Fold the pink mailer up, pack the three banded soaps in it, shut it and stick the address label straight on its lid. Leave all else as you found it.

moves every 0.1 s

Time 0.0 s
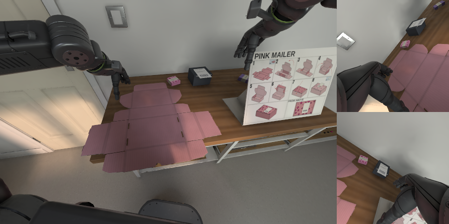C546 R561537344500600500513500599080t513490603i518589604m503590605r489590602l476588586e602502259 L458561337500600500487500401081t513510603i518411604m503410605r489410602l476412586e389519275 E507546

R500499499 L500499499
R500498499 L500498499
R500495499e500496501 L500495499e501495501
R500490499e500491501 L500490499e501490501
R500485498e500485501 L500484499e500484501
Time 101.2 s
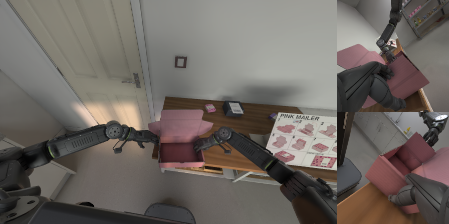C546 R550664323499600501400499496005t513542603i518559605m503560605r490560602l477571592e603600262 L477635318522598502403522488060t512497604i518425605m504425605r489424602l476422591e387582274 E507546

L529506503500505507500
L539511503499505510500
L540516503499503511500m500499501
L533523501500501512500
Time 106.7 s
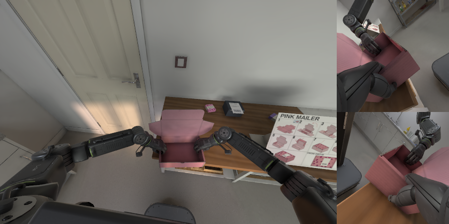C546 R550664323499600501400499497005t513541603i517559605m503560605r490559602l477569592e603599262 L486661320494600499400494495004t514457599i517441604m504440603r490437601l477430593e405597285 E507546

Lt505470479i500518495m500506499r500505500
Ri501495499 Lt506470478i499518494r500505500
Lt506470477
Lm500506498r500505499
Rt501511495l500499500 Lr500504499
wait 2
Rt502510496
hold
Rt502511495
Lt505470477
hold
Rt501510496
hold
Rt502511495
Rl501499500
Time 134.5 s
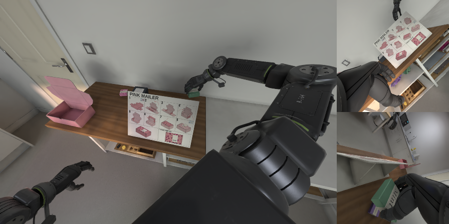C548 R538601385493594534403500477060t513506605i518578605m503578605r489578602l477576591e598543314 L419625276506598517471518406045t512489605i518432605m503432605r489431602l477430592e388578176 E462548

R500438487
R501437488
R501437488
R501441488
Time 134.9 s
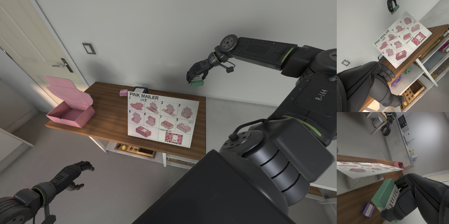C548 R538579381492594534403500477060t512506605i518578605m503578605r489578602l477576591e599533310 L419625276506598517471518406045t512489605i518432605m503432605r489431602l477430592e388578176 E462548

R500459491
R500479495
R500493498
hold
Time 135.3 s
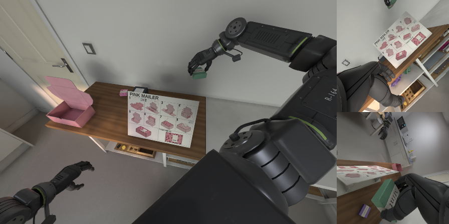C548 R538569379492594533403500477060t512506605i518578605m503578605r489578602l477576591e599530308 L419625276506598517471518406045t512489605i518432605m503432605r489431602l477430592e388578176 E462548

hold
hold
hold
R500498497
hold
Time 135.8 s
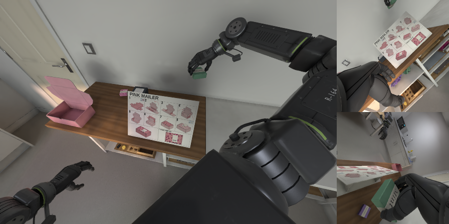C548 R538569379492594533403500477060t512506605i518578605m503578605r489578602l477576591e599530308 L419625276506598517471518406045t512489605i518432605m503432605r489431602l477430592e388578176 E462548

hold
hold
B501501500
B503504500
B506509501
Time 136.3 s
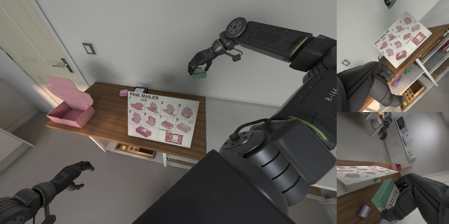C548 R538569379492594533403500477060t512506605i518578605m503578605r489578602l477576591e598530308 L419625276506598517471518406045t512489605i518432605m503432605r489431602l477430592e387578176 E462548

B510515501
R497498497 B514520501
B517524500
B520529501
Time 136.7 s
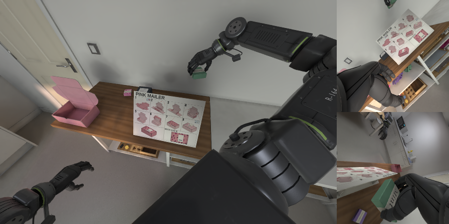C548 R537569379492594533403500477060t512506605i518578605m503578605r489578602l477576591e599530308 L418625276506598517471518406045t512489605i518432605m503432605r489431602l477430592e387578176 E462548

B523534501
B526538501
B528541501
B530544502
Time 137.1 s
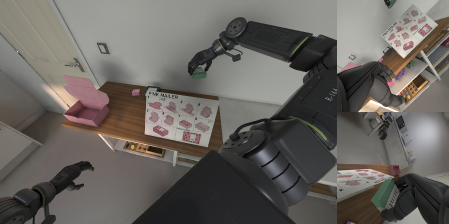C548 R538569379492594533403500477060t512506605i518578605m503578605r489578602l477576591e599530308 L419625276506598517471518406045t512489605i518432605m503432605r489431602l477430592e387578176 E462548

B533548502
B535551502
B537554501
B538556502
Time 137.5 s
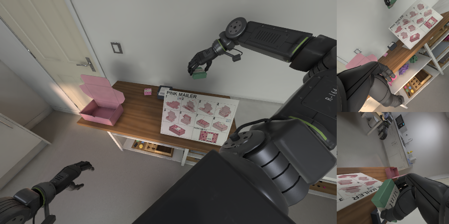C548 R538569379492594533403500477060t512506605i518578605m503578605r489578602l477576591e599530308 L419625276506598517471518406045t512489605i518432605m503432605r489431602l477430592e387578176 E462548

B539557502
B540558502
B541559502
B541560502
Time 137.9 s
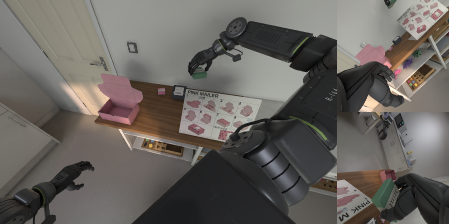C548 R538569379492594533403500477060t512506605i518578605m503578605r489578602l477576591e595530308 L419625276506598517471518406045t512489605i518432605m503432605r489431602l477430592e384578176 E462548

B541560502
B541559502
B540558502
B539557501
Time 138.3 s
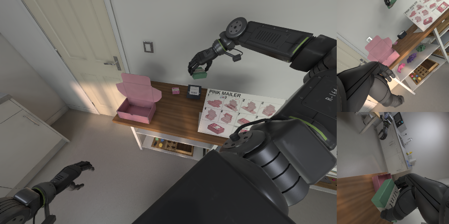C548 R538569379492594533403500477060t512506605i518578605m503578605r489578602l477576591e600530308 L419625276506598517471518406045t512489605i518432605m503432605r489431602l477430592e388578176 E462548

B538555501
B536552502
B534550502
B532548502
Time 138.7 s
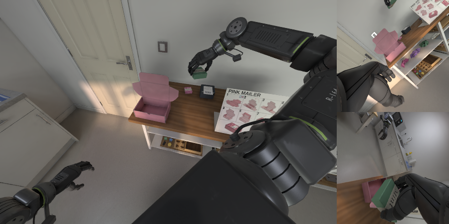C548 R538569379492594533403500477060t512506605i518578605m503578605r489578602l477576591e600530308 L419625276506598517471518406045t512489605i518432605m503432605r489431602l477430592e388578176 E462548

B530544501
B528540501
B526537501
B522533501
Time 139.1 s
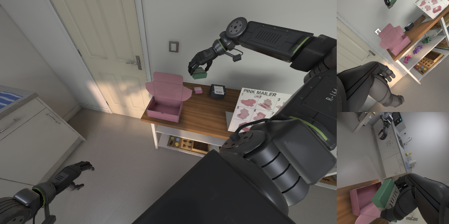C548 R538569379492594533403500477060t512506605i518578605m503578605r489578602l477576591e600530308 L419625276506598517471518406045t512489605i518432605m503432605r489431602l477430592e388578176 E462548

B519528501
B516523501
B513518501
B509513501
